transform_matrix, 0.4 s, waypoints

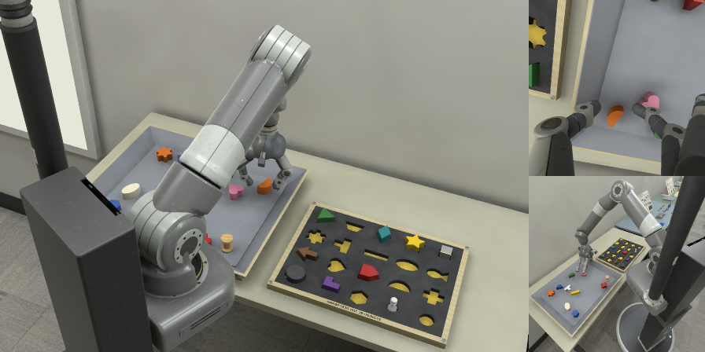R 554 286 893, -2 2 -100, -64 77 3, 53, tips 0 -39 176, 30 125 157, 0 37 178, -30 125 157. Base. Camera -369 -734 2042, 52 57 -64, 75 -66 2
matrix: -0.770 -0.637 -0.019 0.554 -0.638 0.770 0.024 0.286 -0.001 0.030 -1.000 0.893; gripper: 0.053; thumb: 0.000 -0.039 0.176; index: 0.030 0.125 0.157; middle: 0.000 0.037 0.178; ring: -0.030 0.125 0.157
base: 0.000 0.000 0.000

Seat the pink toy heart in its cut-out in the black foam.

matrix: -0.666 -0.746 -0.029 0.519 -0.746 0.665 0.023 0.358 0.003 0.037 -0.999 0.882
